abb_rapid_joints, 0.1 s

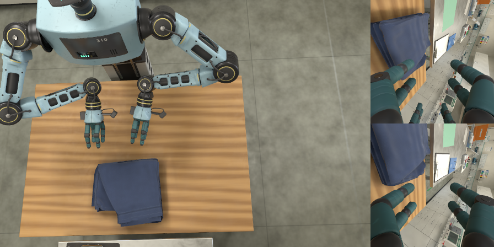R joints 54 31 -114 130 -16 -108 108, 368 -86 1072, 85 -9 -51, 51 0 86, 58, tips 19 -37 131, 19 37 131, -19 37 132, -19 -37 131. L joints 39 54 -101 137 -32 -71 -80, 369 86 1072, 83 -28 -49, 51 0 86, 59, tips 19 38 131, 19 -37 131, -19 -37 131, -19 37 131. Torso joints 913. Base. Camera 748 304 2420, -30 -2 -95, 8 100 -5
T_ROB_R: MoveAbsJ [53.9,30.6,-113.6,130.5,-15.7,-108.1,107.6], vmax, fine, tool0;
T_ROB_R: g_MoveTo 57.8;
T_ROB_R: Set_thumb [18.5,-37.0,131.3];
T_ROB_R: Set_index [18.6,37.0,131.1];
T_ROB_R: Set_middle [-18.6,36.7,131.5];
T_ROB_R: Set_ring [-18.6,-36.8,130.9];
T_ROB_L: MoveAbsJ [39.2,54.1,-101.5,137.3,-32.1,-71.2,-80.3], vmax, fine, tool0;
T_ROB_L: g_MoveTo 58.6;
T_ROB_L: Set_thumb [18.7,37.5,131.0];
T_ROB_L: Set_index [18.6,-37.3,131.1];
T_ROB_L: Set_middle [-18.6,-37.4,131.2];
T_ROB_L: Set_ring [-18.6,37.1,131.1];
Set_torso [913.2];
Set_base [0.0,0.0,0.0];

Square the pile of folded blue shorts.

Stop;
